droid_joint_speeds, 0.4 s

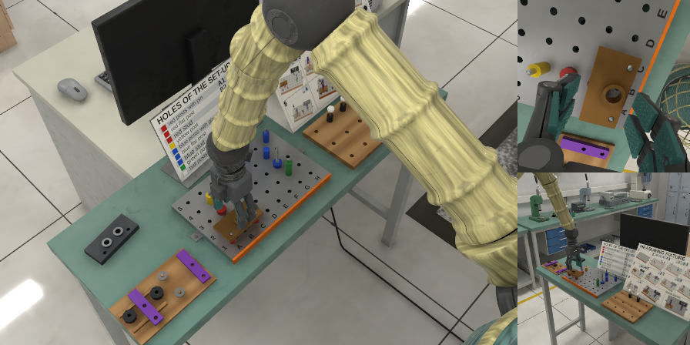R joints 130 9 -12 109 10 -20 86, 672 -383 93, 0 0 -100, -94 33 0, 66. Torso joints 768. Camera 274 266 1212, 28 -54 -79, -91 -42 -3

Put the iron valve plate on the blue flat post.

[-0.08, -0.19, 0.07, -0.35, 0.05, -0.31, 0.09, 0.41, -0.001]
